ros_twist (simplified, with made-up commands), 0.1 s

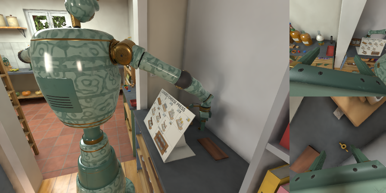R 256 -688 48, -2 0 -100, 100 -7 -2, 79. L 464 301 571, 40 -80 -45, -91 -40 -10, 110. Base. Camera -605 -489 593, 90 22 -38, 23 -97 -1

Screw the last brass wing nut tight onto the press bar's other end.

right_twist: {linear: {x: -0.005, y: -0.009, z: -0.005}, angular: {x: 0.00, y: 0.00, z: 0.17}}
right_gripper: {position: 0.079}
left_twist: {linear: {x: 0.000, y: 0.000, z: 0.000}, angular: {x: 0.00, y: 0.00, z: 0.00}}
left_gripper: {position: 0.110}
cmd_vel: {linear: {x: 0.000, y: 0.000}, angular: {z: 0.00}}
